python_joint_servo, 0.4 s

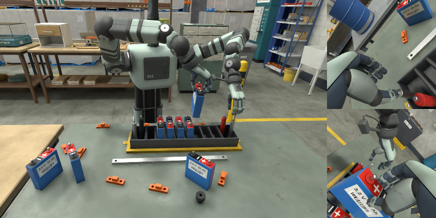R joints 131 11 70 88 34 -37 -59, 456 94 282, -11 2 -99, 27 96 -1, 24, tips 11 21 104, 16 57 106, 5 57 105, -10 56 102. L joints 144 56 43 123 51 5 -40, 486 253 177, 1 0 -100, -98 19 -1, 33, tips 12 -17 105, 17 -62 105, 3 -62 105, -11 -63 102. Torso joints 786. Base. Camera 1097 -266 572, -84 27 -47, 30 95 2
right.servo_j([2.283, 0.200, 1.213, 1.530, 0.586, -0.641, -1.035])
right.gripper.move(0.024)
right.move_thumb(0.011, 0.021, 0.104)
right.move_index(0.016, 0.057, 0.106)
right.move_middle(0.005, 0.057, 0.105)
right.move_ring(-0.010, 0.056, 0.102)
left.servo_j([2.516, 0.984, 0.748, 2.139, 0.896, 0.091, -0.696])
left.gripper.move(0.033)
left.move_thumb(0.012, -0.017, 0.105)
left.move_index(0.017, -0.062, 0.105)
left.move_middle(0.003, -0.062, 0.105)
left.move_ring(-0.011, -0.063, 0.102)
torso.move(0.786)
base.move(0.000, 0.000, 0.000)

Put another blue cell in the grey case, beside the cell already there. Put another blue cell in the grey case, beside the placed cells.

right.servo_j([2.173, 0.137, 1.191, 1.537, 0.533, -0.528, -1.058])
right.gripper.move(0.008)
right.move_thumb(0.014, 0.057, 0.087)
right.move_index(0.016, 0.034, 0.097)
right.move_middle(0.004, 0.045, 0.101)
right.move_ring(-0.010, 0.052, 0.100)
left.servo_j([2.518, 0.979, 0.748, 2.141, 0.900, 0.095, -0.686])
left.move_thumb(0.012, -0.016, 0.105)
left.move_middle(0.003, -0.063, 0.106)
left.move_ring(-0.011, -0.062, 0.102)
